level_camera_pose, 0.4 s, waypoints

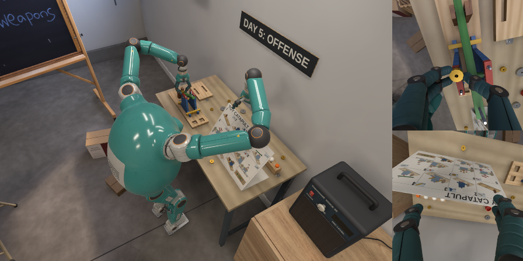R 254 865 887, -1 100 0, -64 0 77, 126, tips 0 -75 146, 12 74 147, -12 74 147. L -96 1026 1271, -2 100 -1, 98 2 22, 18, tips 0 17 145, 12 -18 146, -12 -16 146. Base. Camera 1204, 0 75 66, 100 1 0
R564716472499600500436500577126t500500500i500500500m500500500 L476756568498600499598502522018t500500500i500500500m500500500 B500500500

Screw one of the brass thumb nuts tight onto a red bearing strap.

L476757567499600501574502433002t500495498i500505499m500503499
